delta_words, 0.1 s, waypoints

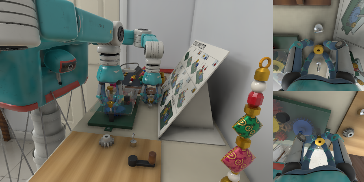R -77 235 529, 0 100 0, -64 0 -77, 19, tips 0 -14 122, 18 0 123, 0 18 123, -14 0 122. L 71 300 721, 0 100 0, 78 0 62, 39, tips 0 27 123, 26 0 123, 0 -26 123, -26 0 123. Base. Camera 314, 1 34 94, 100 -3 0

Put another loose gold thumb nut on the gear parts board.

R right 1 up 2 tipaway 0 close 14t501522486i463502472m502465474r531502476 L up 1 ccw 1 close 1t500499500i500500500m500500500r500500500 B500500500
